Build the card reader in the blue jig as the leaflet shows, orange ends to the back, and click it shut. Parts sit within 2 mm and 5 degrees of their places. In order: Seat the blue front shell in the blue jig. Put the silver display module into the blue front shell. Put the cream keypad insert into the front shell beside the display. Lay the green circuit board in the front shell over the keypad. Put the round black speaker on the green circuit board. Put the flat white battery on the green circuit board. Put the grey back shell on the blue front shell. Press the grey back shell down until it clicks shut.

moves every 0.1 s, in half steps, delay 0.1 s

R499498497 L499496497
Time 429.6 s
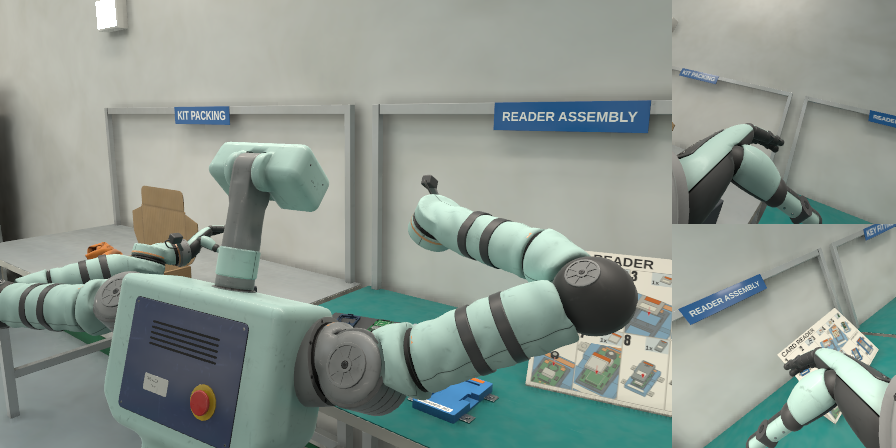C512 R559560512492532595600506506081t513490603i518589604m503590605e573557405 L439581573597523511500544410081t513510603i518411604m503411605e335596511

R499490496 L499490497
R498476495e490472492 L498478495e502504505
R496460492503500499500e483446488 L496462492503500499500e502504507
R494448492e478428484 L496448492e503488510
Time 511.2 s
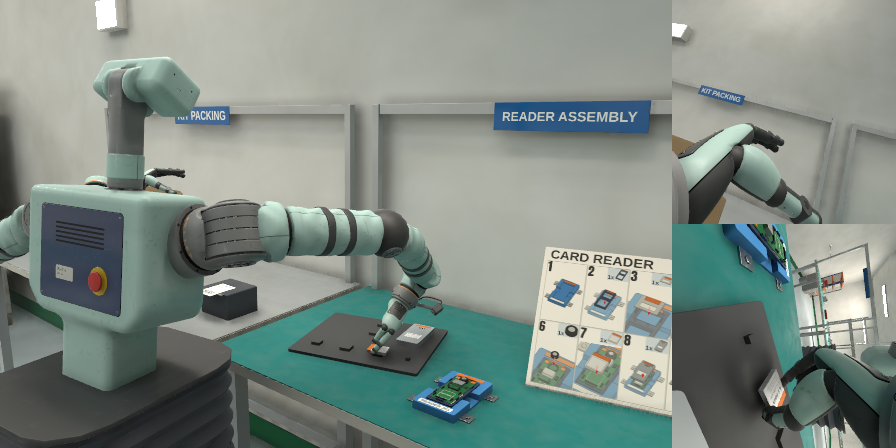C512 R522639555453587517463498407018t512517604i512559605m505537556e522562515 L391552629597523512501544410081t513510603i518411604m503411605e291584570

R499484497m500500498
R502472494500504500500
R509462480500518500500
R516460459501536503500m500501498e532466437
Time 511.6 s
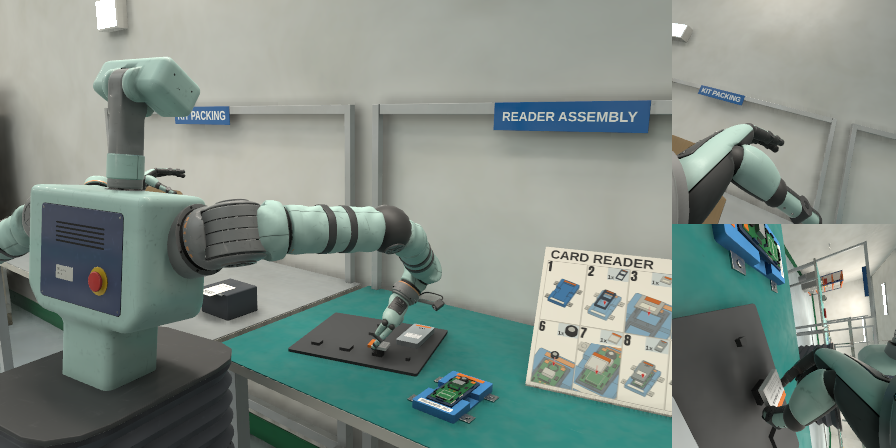C512 R522635555454587518460498408018t512517604i512559605m505537554e523560514 L391552629597523512501544410081t513510603i518411604m503411605e291584570

R531472435501560503500
R542488415501578504500
R545496408501588504500
R545498408501590504500
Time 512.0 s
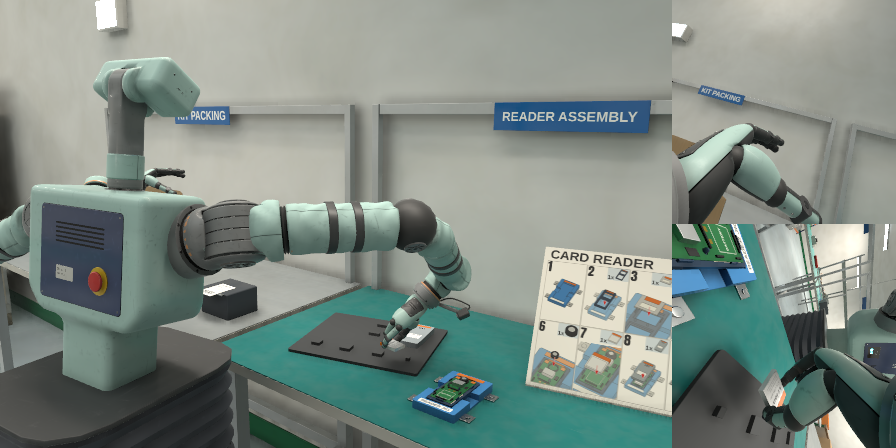C512 R532631539470586542416497446019t512517604i512559605m505538553e532553483 L391552629597523512501544410081t513510603i518411604m503411605e291584570

R544498410503590503500
R544498411503590503500
R541496413503588503500
R540496415503588503500
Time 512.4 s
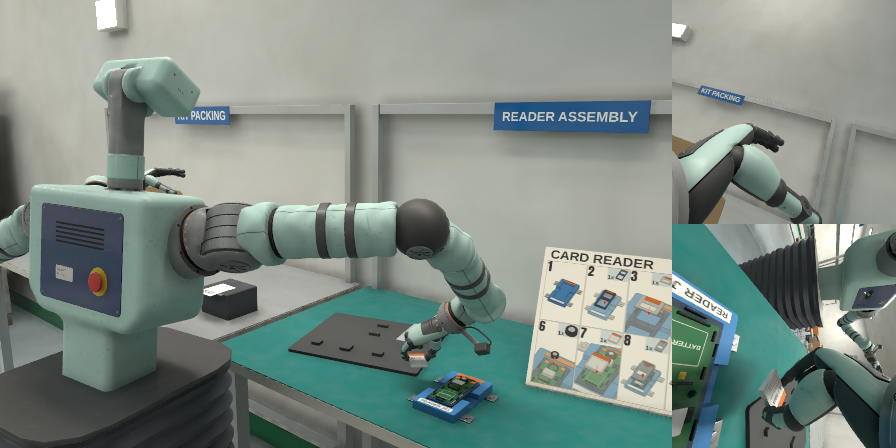C512 R541631522498585553400495503019t512517604i512559605m505538553e530549461 L391552629597523512501544410081t513510603i518411604m503411605e291584570

R540498421502582501500
R537502430502572501500
R523510451502552501500
R511518474502530501500
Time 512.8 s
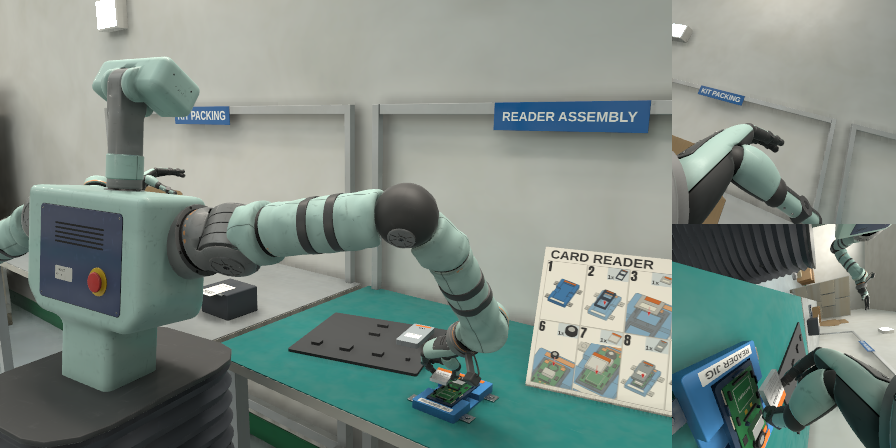C512 R551632505528584546421494560019t512517604i512559605m505538553e523540443 L391552629597523512501544410081t513510603i518411604m503411605e291584570

R506514489
R501508496501502498500
R498502499
R498498499500500500500
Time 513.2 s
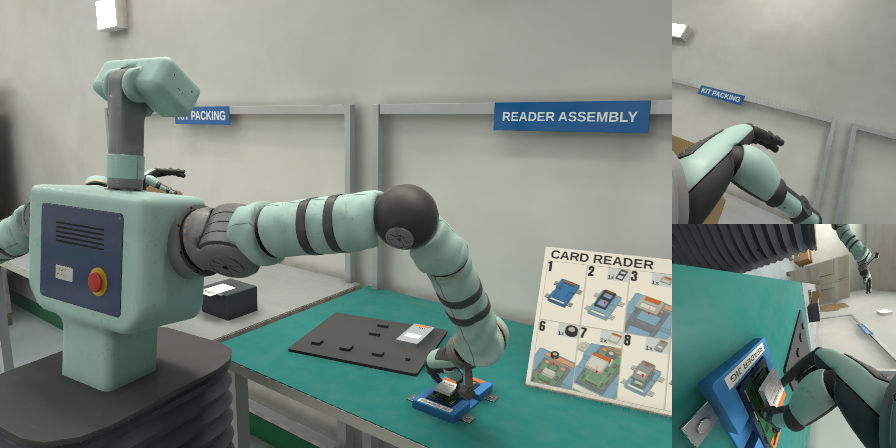C512 R553635503531584545424494565019t512517604i512559605m505538553e523541443 L391552629597523512501544410081t513510603i518411604m503411605e291584570

R498496499
hold
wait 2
R497496501
hold
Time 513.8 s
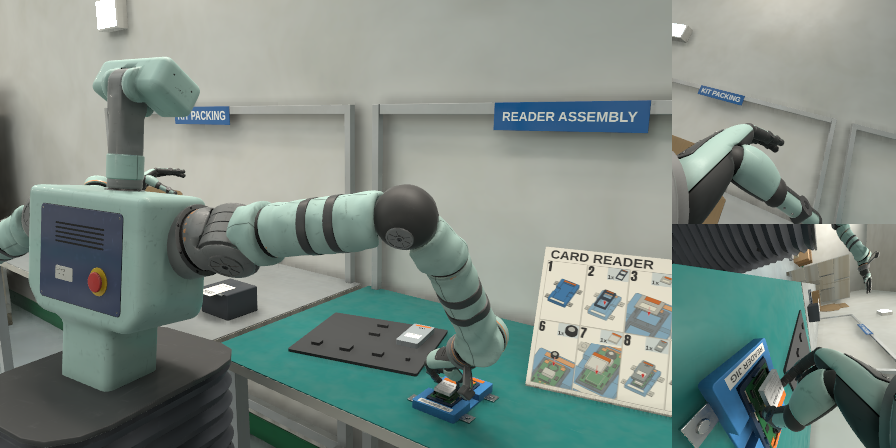C512 R552635503531584545424494565019t512517604i512559605m505538553e523541444 L391552629597523512501544410081t513510603i518411604m503411605e291584570

hold
hold
R498500499497500503500
R499502497494500504500
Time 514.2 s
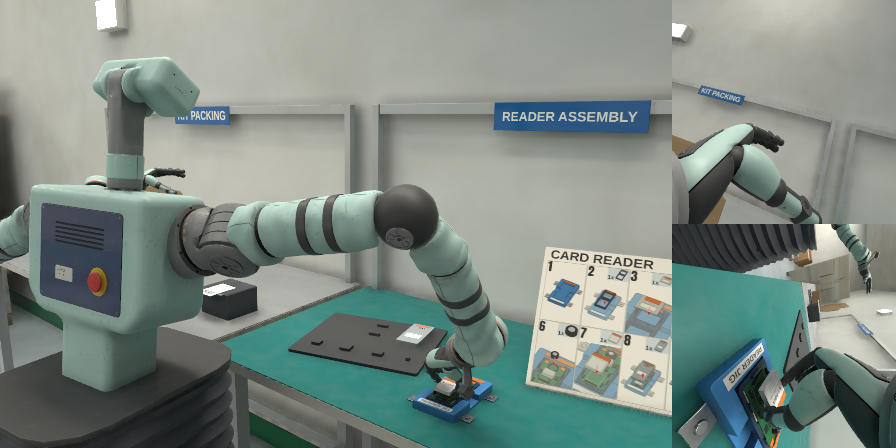C512 R552635504531584544424494565019t512517604i512559605m505538553e523541444 L391552629597523512501544410081t513510603i518411604m503411605e291584570

R499504497495500502500
R499506497
hold
R498498495499500502500
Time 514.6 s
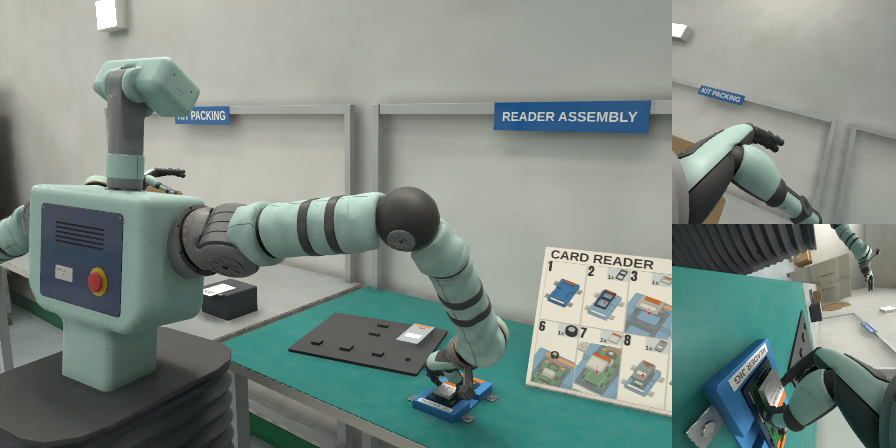C512 R552637503529586542424494565019t512517604i512559605m505538553e524542444 L391552629597523512501544410081t513510603i518411604m503411605e291584570

R497498497493500502500
R499500502487500500500
hold
hold
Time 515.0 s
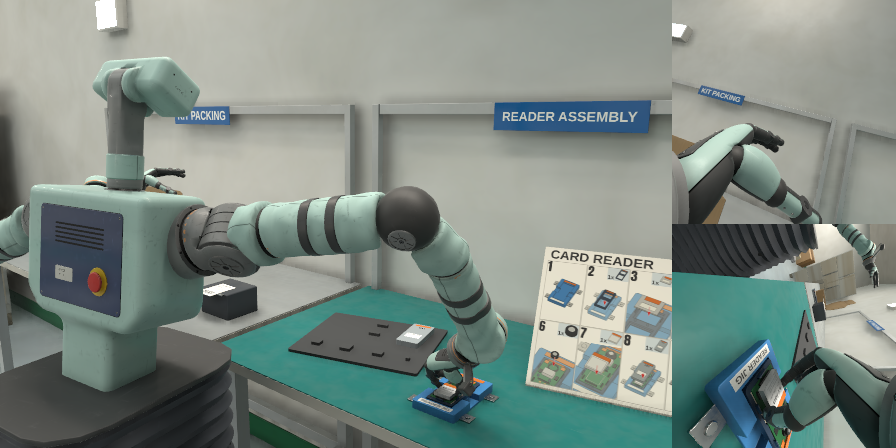C512 R552637503529588537424497565019t512517604i512559605m505538553e524542445 L391552629597523512501544410081t513510603i518411604m503411605e291584570

hold
Rt501507499i501494499
Rt500502500i500498500
Rt500499500i500501500
Rt500499500i500501500
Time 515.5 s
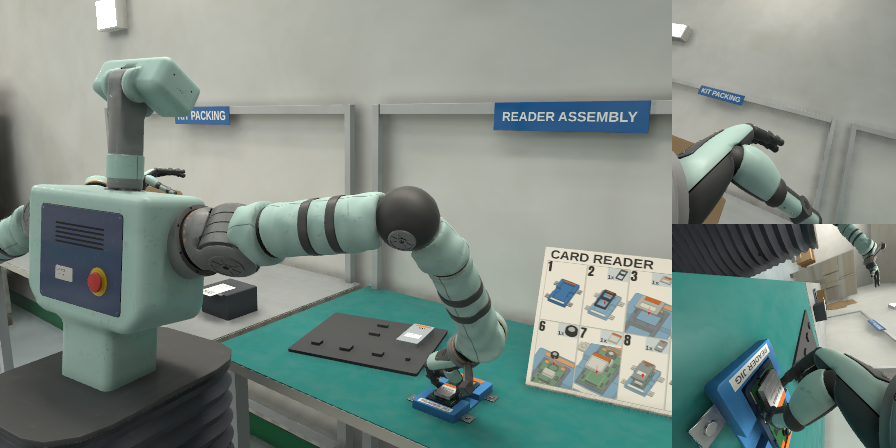C512 R552637503529588537424497565020t512516604i512560605m505538553e524541445 L391552629597523512501544410081t513510603i518411604m503411605e291584570

Rt500498500i500502500
Rt500497500i500502500
Rt500496500i500503500
Rt500497500
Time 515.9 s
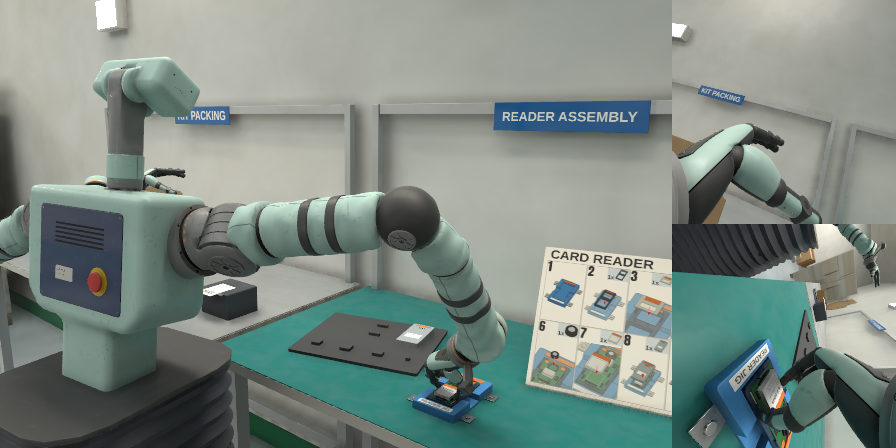C512 R552637503529588537424497565024t512514604i512563605m505538553e524541445 L391552629597523512501544410081t513510603i518411604m503411605e291584570

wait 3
Rt500501500i500501500m500499503
Rt501501500m500499506
Rm500498506
Rm500500505
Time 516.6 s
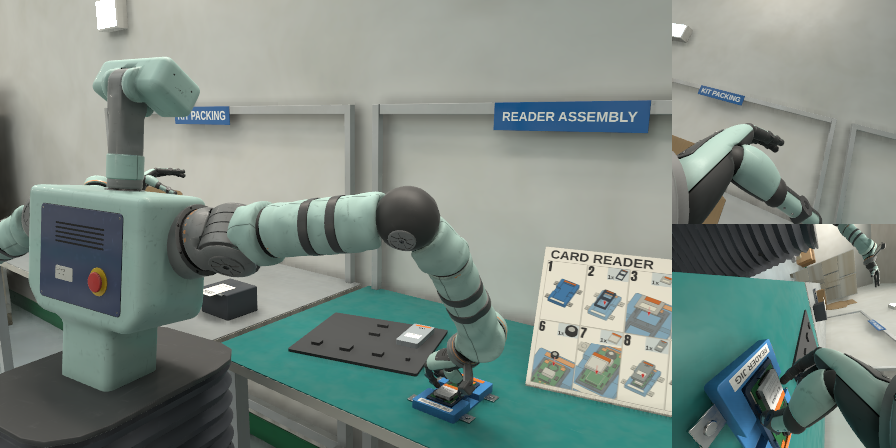C512 R552637503529588537424497565026t512513604i512565605m505537555e524541445 L391552629597523512501544410081t513510603i518411604m503411605e291584570

R498496499t501498500i501503500
R498486499t501491500i501508500m500501503
R499474504t500485500i500513500
R497468527501498498500t500487500i500513500
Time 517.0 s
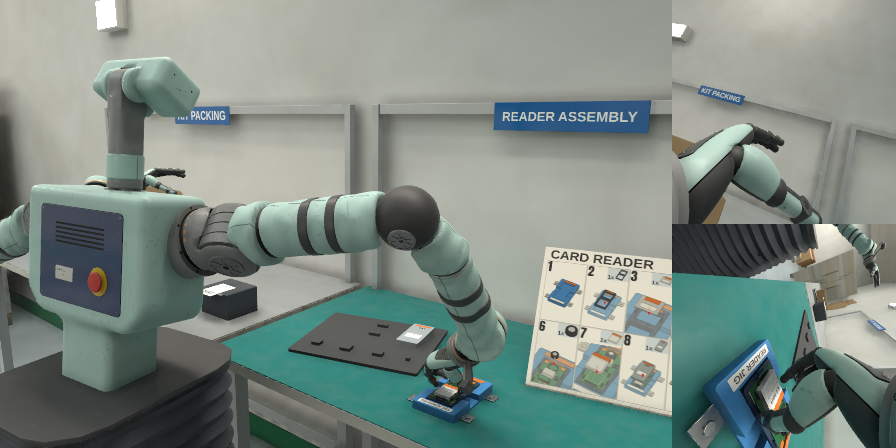C512 R552635503529588537424498565033t513508604i513570605m505537561e523540444 L391552629597523512501544410081t513510603i518411604m503411605e291584570

R494468555501496496500i500508500
R491480586503494497500
R492492609504492495500e527524550
R493496618506492496500e530526561
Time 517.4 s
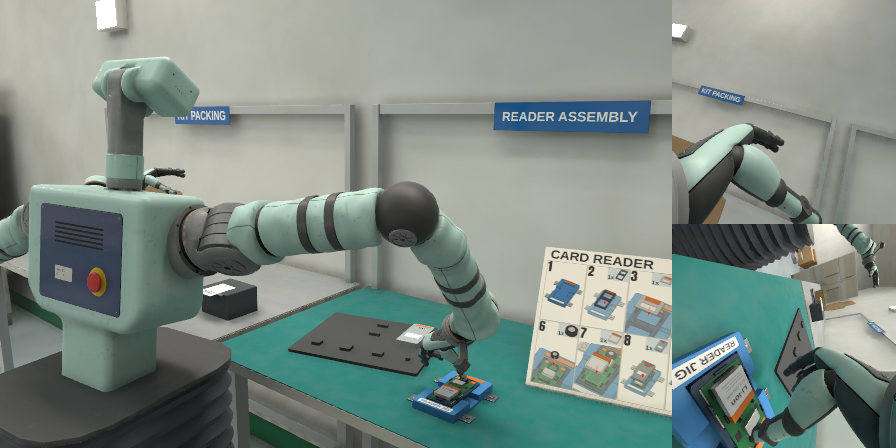C512 R551631515529587539422498563048t513498604i513580605m505537562e524541446 L391552629597523512501544410081t513510603i518411604m503411605e291584570

R492494620506492496500e528528567
R488496619506492494500e525528574
R488496619506492494500
R491496618506492494500
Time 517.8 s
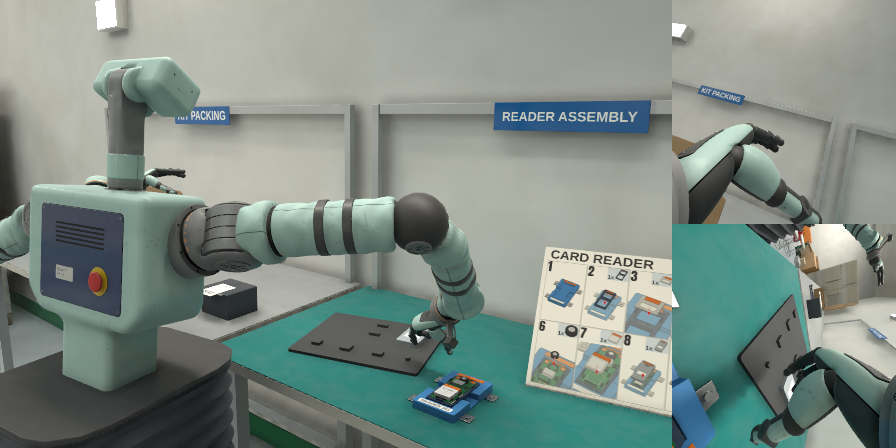C512 R550631542530585544418499557049t513498604i513581606m505537562e530547461 L391552629597523512501544410081t513510603i518411604m503411605e291584570

R491498618506492494500
R491498611506492496500
R491498599506494496500
R493506568504496495500
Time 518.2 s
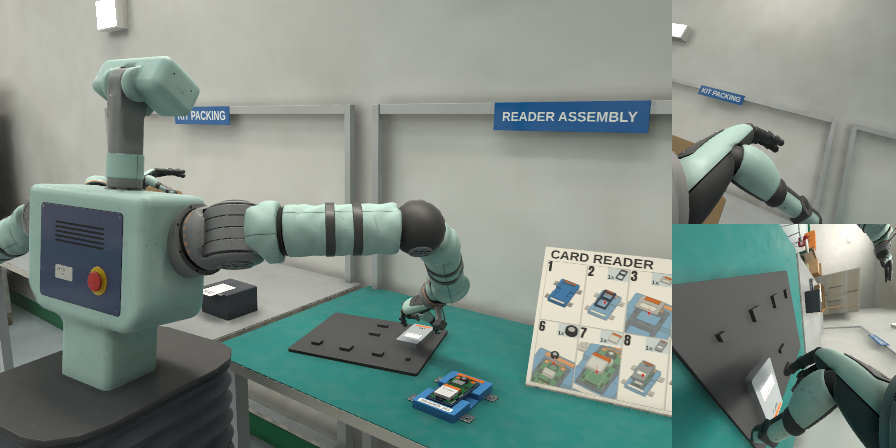C512 R547630571529582550414500551049t513498604i513581606m505537562e532554485 L391552629597523512501544410081t513510603i518411604m503411605e291584570

R496512535
R498512512
R499506502
hold
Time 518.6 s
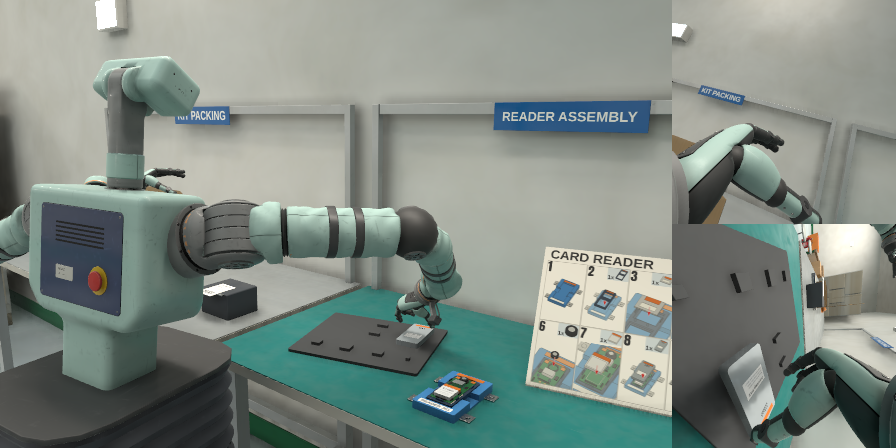C512 R547633579530581551414501550049t513498604i513581606m505537562e531557490 L391552629597523512501544410081t513510603i518411604m503411605e291584570

R499498497
hold
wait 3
R499498496
hold
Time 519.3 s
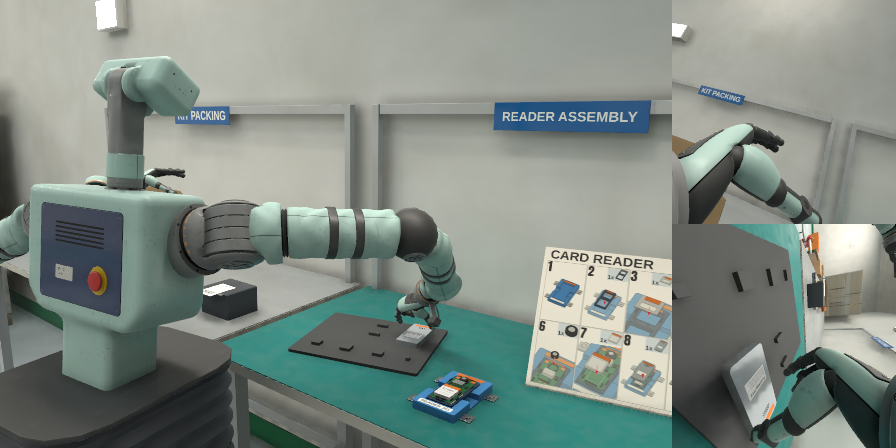C512 R547633579530581551414501550049t513498604i513581606m505537562e531557490 L391552629597523512501544410081t513510603i518411604m503411605e291584570

hold
hold
R501508498502498501500
R501520498
R499524497
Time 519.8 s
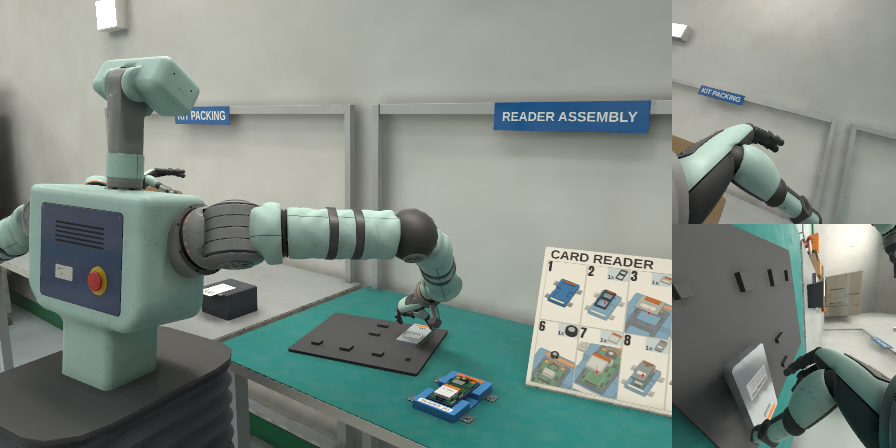C512 R547635579529580552413500550049t513498604i513581606m505537562e531560490 L391552629597523512501544410081t513510603i518411604m503411605e291584570

R498522499502500501500
R498516499
R499508497
hold
